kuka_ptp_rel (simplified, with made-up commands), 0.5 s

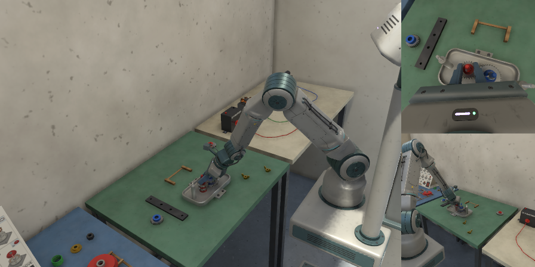R joints -44 37 -30 124 143 24 45, 582 185 71, 61 24 -76, 36 -93 0, 26. Torso joints 559. Base. Camera -165 1069 970, 55 -67 -50, -79 -60 -7

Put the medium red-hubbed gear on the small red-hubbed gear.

PTP_REL {A1 -0.18, A2 0.79, A3 -0.24, A4 -0.10, A5 0.72, A6 0.83, A7 -0.35}
GRIP(1.3)
